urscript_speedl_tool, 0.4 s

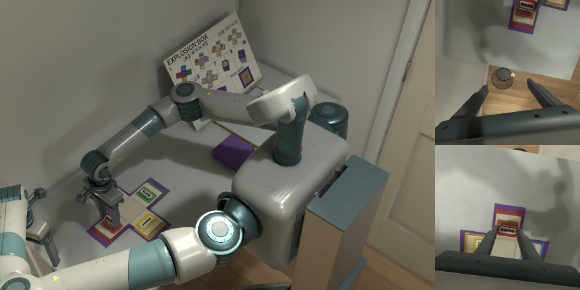R -350 1389 982, 0 100 0, -77 0 64, 53. L -519 1312 799, 0 100 0, 94 0 -34, 110. Base. Camera 1431, 0 73 68, 100 0 0

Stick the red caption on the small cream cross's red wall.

speedl(in_tool([0.003, -0.001, 0.035, 0.00, 0.00, 0.00]), a=5) # right
rq_move(170) # right
speedl(in_tool([0.000, 0.000, 0.000, 0.00, 0.00, 0.00]), a=5) # left
rq_move(36) # left
set_base([0.000, 0.000, 0.000])
